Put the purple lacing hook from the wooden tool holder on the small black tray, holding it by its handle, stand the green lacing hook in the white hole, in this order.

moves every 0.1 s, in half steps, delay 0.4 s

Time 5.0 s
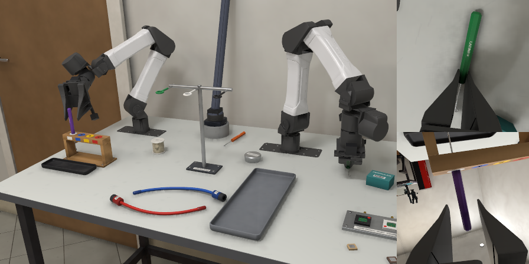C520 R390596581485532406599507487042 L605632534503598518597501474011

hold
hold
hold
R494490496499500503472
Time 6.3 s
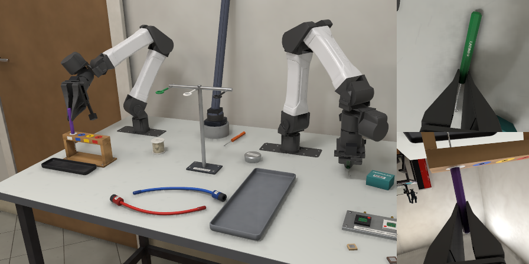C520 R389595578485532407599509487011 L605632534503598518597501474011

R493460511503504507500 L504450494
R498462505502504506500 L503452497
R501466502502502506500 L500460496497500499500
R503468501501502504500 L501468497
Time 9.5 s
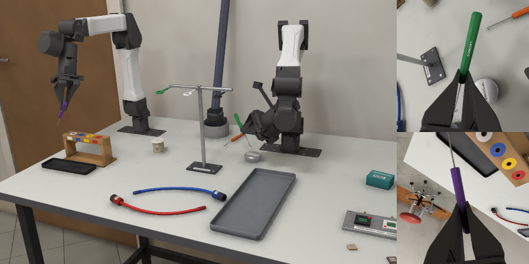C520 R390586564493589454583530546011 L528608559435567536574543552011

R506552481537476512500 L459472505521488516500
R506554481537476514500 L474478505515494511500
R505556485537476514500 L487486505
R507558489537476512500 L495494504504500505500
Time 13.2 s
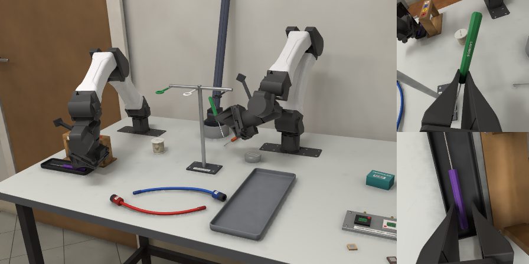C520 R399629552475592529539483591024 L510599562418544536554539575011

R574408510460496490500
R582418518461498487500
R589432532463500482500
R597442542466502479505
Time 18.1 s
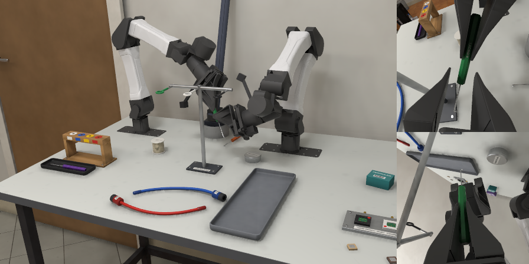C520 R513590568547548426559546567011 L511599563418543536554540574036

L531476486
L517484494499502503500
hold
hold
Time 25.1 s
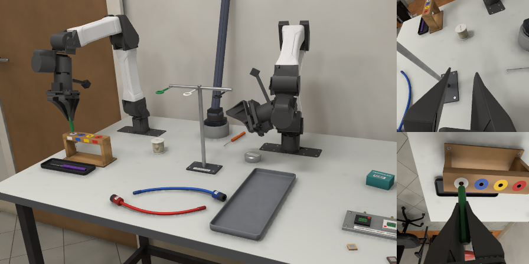C520 R390599578492595470599504486011 L521594557418544536554540574036

hold
R498498501498500505500
R496502501
R494504502
R494502502500500504527
R494500502
hold
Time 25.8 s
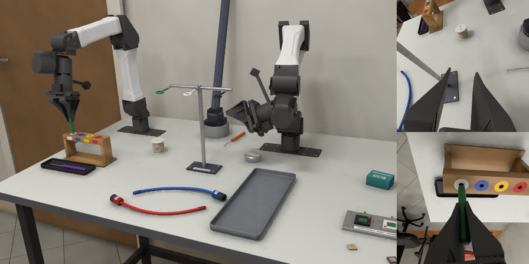C520 R389599578492595470599504486011 L521594557418544536554540574036

hold
R499496503499500503504
R502484510496500501500
R506468517496498501508
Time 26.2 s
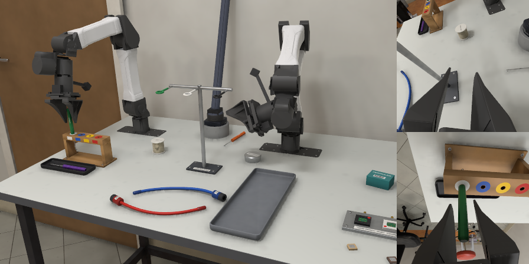C520 R389600579491595470599505486038 L521594557418544536554540574036

R511452534
R513438546498500501504
R520430559
R525432561
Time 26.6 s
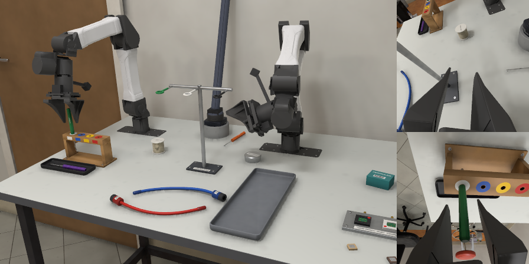C520 R389600579491595469599505486042 L521594557418544536554540574036

R527448554
R520464542
R513478523
hold
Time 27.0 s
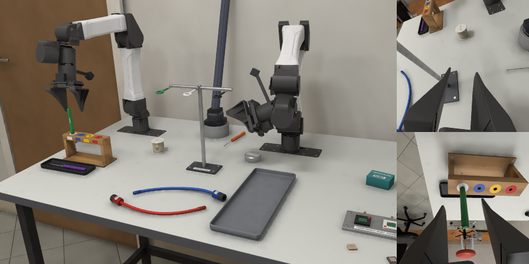C520 R392591587492595470599504486054 L521594557418544536554540574036

hold
hold
hold
hold
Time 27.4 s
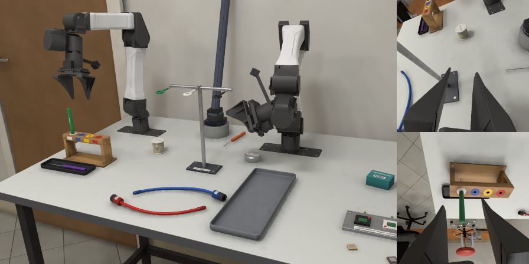C520 R395584595491595469599504486054 L521594557418544536554540574036

hold
hold
hold
hold
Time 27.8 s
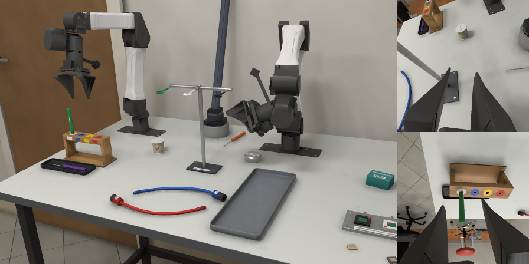C520 R395584595491595470599504486054 L521594557418544536554540574036

hold
hold
hold
hold
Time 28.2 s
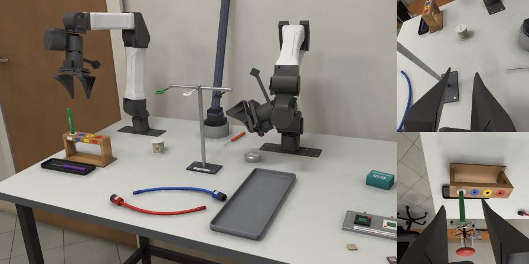C520 R395584595491595470599504486054 L521594557418544536554540574036

hold
hold
hold
hold
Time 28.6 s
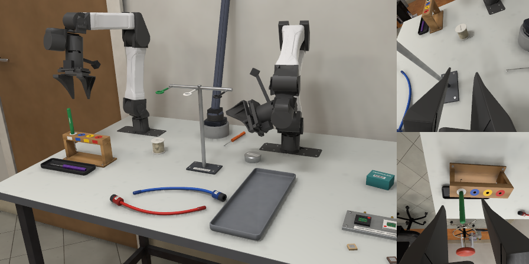C520 R395584595491595470599504486054 L521594557418544536554540574036

hold
hold
hold
hold
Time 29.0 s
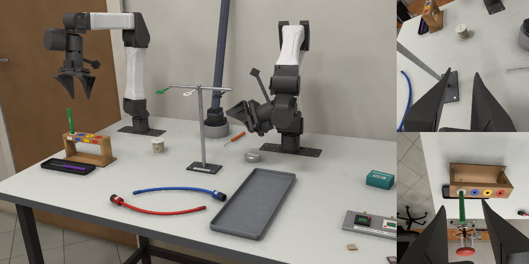C520 R395584595491595470599504486054 L521594557418544536554540574036

hold
hold
hold
hold
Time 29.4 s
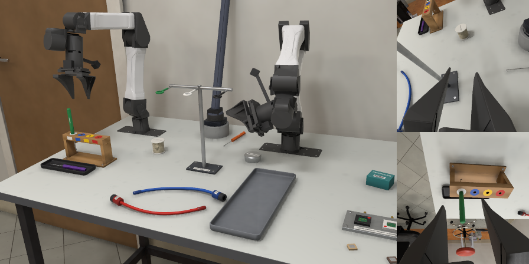C520 R395584595491595470599504486054 L521594557418544536554540574036

done
